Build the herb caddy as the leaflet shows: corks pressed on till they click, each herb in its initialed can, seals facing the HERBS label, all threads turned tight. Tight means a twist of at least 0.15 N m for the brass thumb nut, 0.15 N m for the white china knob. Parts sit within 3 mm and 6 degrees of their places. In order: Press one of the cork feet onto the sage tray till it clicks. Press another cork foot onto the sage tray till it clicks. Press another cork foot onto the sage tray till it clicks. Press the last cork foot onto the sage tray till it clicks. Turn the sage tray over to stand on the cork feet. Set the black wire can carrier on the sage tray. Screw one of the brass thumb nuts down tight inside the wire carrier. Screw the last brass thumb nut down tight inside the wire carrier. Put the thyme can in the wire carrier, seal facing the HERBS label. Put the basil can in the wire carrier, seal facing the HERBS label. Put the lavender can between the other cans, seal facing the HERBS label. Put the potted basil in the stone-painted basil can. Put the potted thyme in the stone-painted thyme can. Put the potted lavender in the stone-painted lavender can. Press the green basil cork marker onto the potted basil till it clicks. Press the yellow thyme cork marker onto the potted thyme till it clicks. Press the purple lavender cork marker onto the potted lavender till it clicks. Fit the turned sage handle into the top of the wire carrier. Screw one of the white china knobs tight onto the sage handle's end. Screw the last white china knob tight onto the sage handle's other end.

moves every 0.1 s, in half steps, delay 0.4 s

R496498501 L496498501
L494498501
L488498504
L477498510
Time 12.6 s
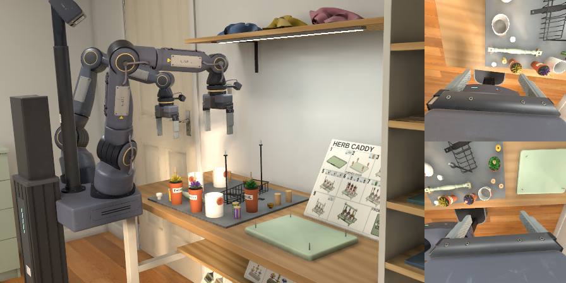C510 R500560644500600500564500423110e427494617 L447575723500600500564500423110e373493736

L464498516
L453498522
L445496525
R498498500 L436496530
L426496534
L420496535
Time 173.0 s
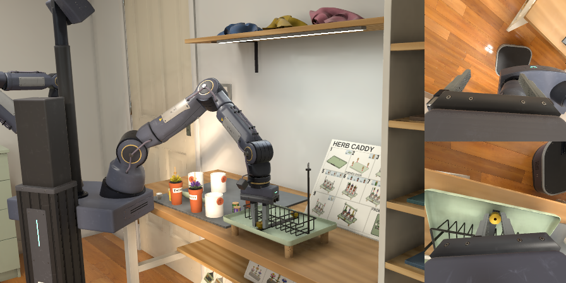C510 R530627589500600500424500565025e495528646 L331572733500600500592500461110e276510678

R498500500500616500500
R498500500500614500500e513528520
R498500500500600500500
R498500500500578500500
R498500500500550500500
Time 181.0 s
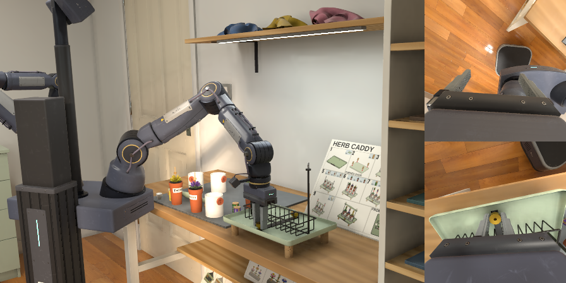C510 R530627589500600500457500590025e498531650 L331572733500600500592500461110e276509678

R498500500500588500500
R498500500500566500500
R498500500500536500500
hold
hold
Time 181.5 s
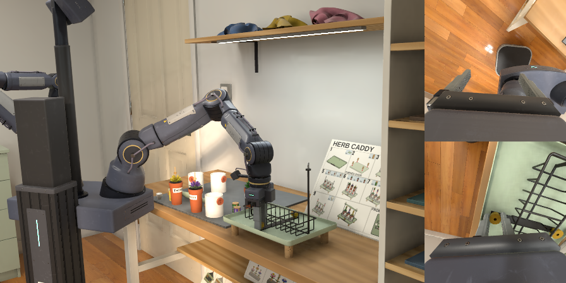C510 R530627589500600500559500581025e501538655 L331572733500600500592500461110e276510678

R498500500500500500510
R498500500500500500508
hold
hold
R498500500500496500500
R498498500500476500500
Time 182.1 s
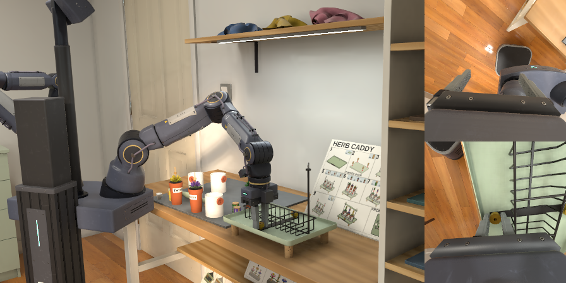C510 R530627589500600500581500559025e502539656 L331572733500600500592500461110e276510678

R498498500500450500500
R498498500500420500500e495488493
R500498498500398500500
R500498500500386500500
R498496500500386498500
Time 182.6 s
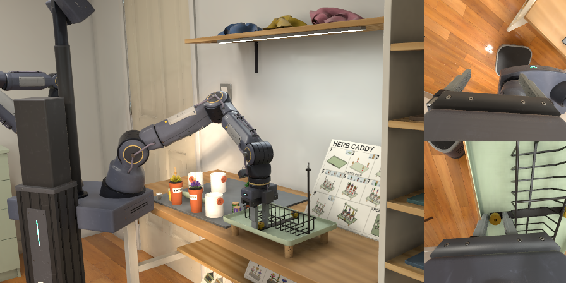C510 R530627589500600500576500565033e502539655 L331572733500600500592500461110e276510678

R498498500500386498500
R500498500500386500500e491482483
R500498500500386500500
R498498500500386500500
R498498500500388500500
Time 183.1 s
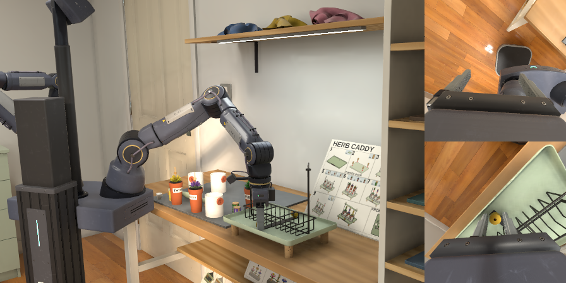C510 R530627589500600500494500600033e499533652 L331572733500600500592500461110e276510678

R498498500500384500500
R498498500500386500500
R498498500500386500500
R500498500500386500500
R498498500500386500500
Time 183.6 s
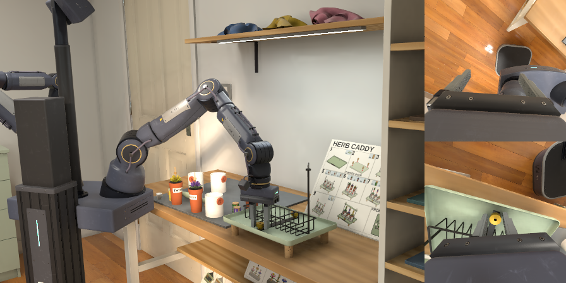C510 R530627589500600500409500542033e496527646 L331572733500600500592500461110e276509678

R498498500500384500500e489490482
R498498500500386500500
R500498500500388500500
R498498500500386500500
R498500500500386500500
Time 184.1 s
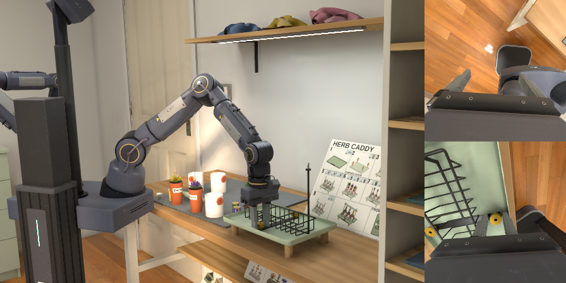C510 R530627589500600500420500440033e491522639 L331572733500600500592500461110e276509678

R498498500500384500500
R500498500500384500500
R500498502500384500500
R500498502500384500500
R498498500500388500500
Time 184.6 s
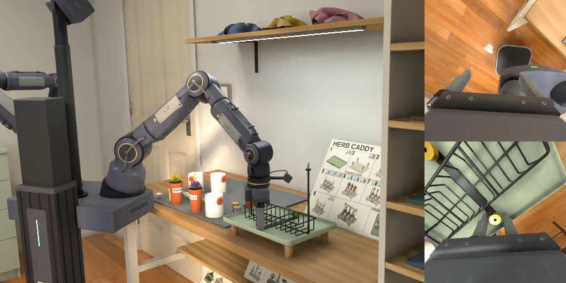C510 R530627589500600500515500401033e488520634 L331572733500600500592500461110e276509678

R498498500500412500500
R498498500500436500500
R498500500500466500500
hold
R498498500500498500500
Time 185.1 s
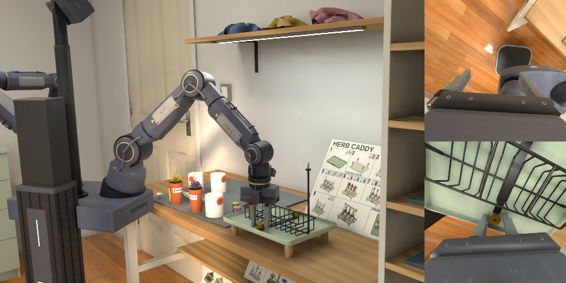C510 R530627589500600500594500466033e485518628 L331572733500600500592500461110e276509678

hold
hold
hold
hold
hold
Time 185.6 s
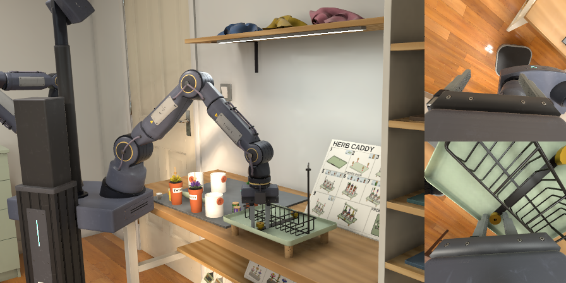C510 R530627589499600500600501497033e484518626 L331572733500600500592500461110e276510678

R500500500500500498492
hold
hold
R498498502
R498498502500500500492
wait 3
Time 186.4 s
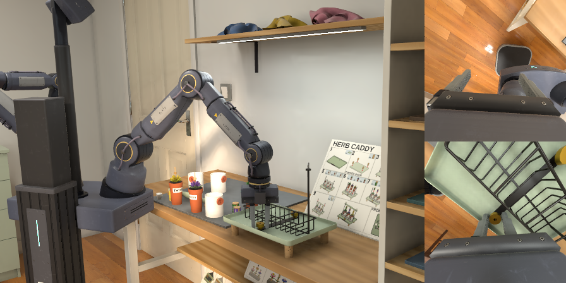C510 R530627589500600500600500497025e483518626 L331572733500600500592500461110e276510678

R498498502500518500500
R498498502500548500500
R498498502500578500500
R500498500500602500500
R500500500500614500500
R500500500500618500500
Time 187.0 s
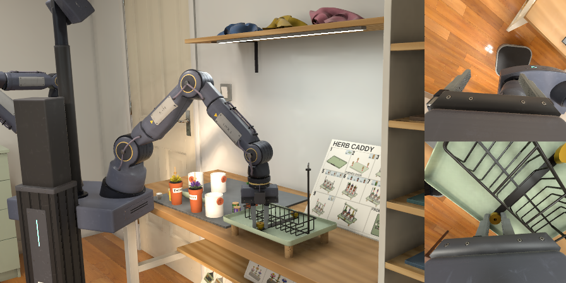C510 R530627589500600500600500491024e484518626 L331572733500600500592500461110e276510678

R500500500500616500500
R500500500500618500500e519512527
R500500500500618500500
R500502500500618500500
R500502500500618500500
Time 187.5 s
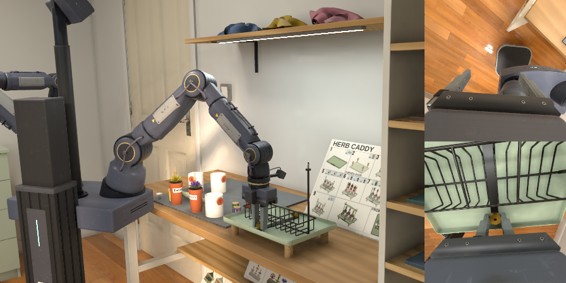C510 R530627589500600500552500415024e486519631 L331572733500600500592500461110e276510678

R500502498500616500500
R500502498500618500500
R500502498500620500500
R500502498500616500500
R500504498500618500500
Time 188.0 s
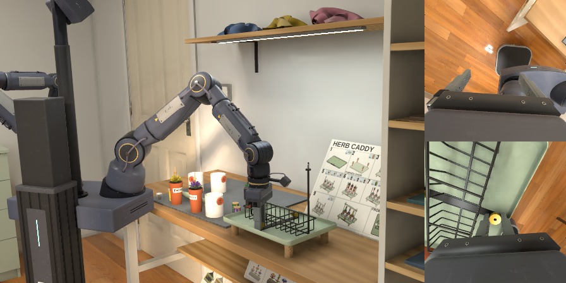C510 R530627589500600500447500415024e491522638 L331572733500600500592500461110e276509678

R500504498500618500500
R498504498498620500500e519526527
R498504498498610500500
R498504498500592500500
R498504498500566500500
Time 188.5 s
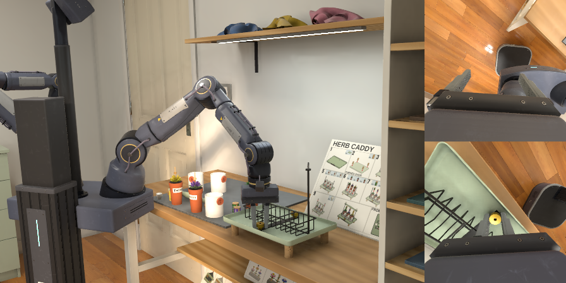C510 R530627589500600500400500509024e494526644 L331572733500600500592500461110e276509678

R498502498500532500500
hold
hold
hold
hold
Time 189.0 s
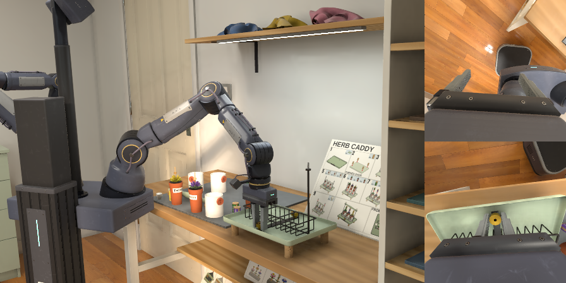C510 R530628589500600500445500583025e498531649 L331572733500600500592500461110e276509678

hold
R500502500500536500500
R500502500500574500500
R498502500500588500500
R496502499500582500500e513524516
R498502498500552500500
R498502500500520500500
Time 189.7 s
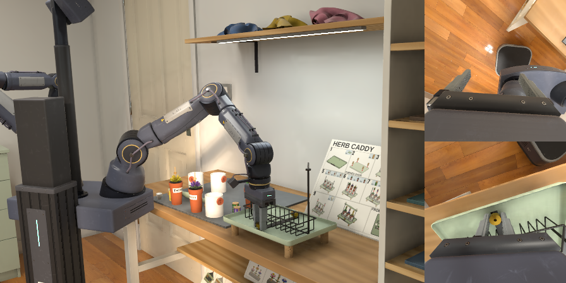C510 R530628589500600500465500594025e498532650 L331572733500600500592500461110e276509678

hold
hold
R498500498500500502510
R498500498500500502508
hold
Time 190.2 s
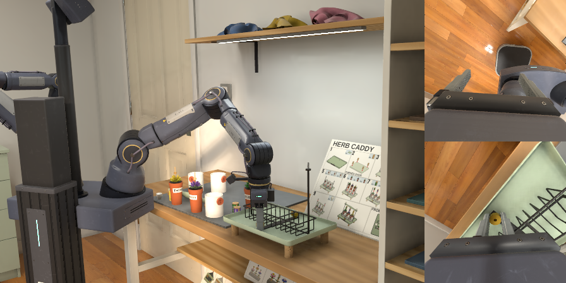C510 R530628589500600500512500599024e500535653 L331572733500600500592500461110e276509678

hold
R498500500
hold
R498488500
R498470500
R500448500
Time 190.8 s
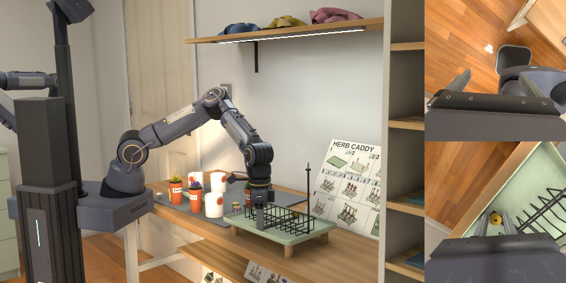C510 R530628589499600500512500599032e500536653 L331572733500600500592500461110e276509678

R498432500
R498424500
R498424500
R498424500500500500500
R500422500
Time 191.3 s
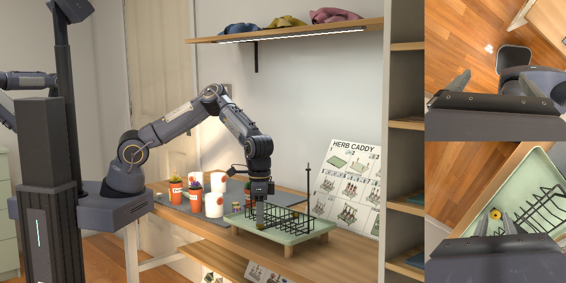C510 R530620589500600500512500599032e499532653 L331572733500600500592500461110e276509678

R498424500
R498424500
R498444500
R500472500
hold
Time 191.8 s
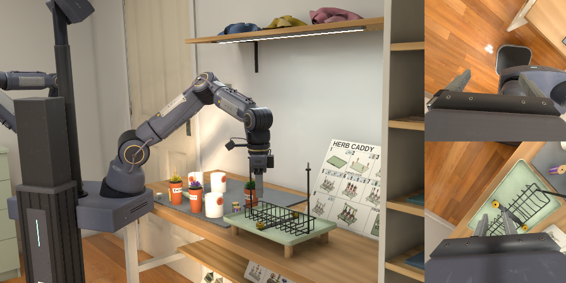C510 R530599589500600500512500599032e492522654 L331572733500600500592500461110e276509678

hold
hold
R498498500 B498497501
B492487501
B485473501
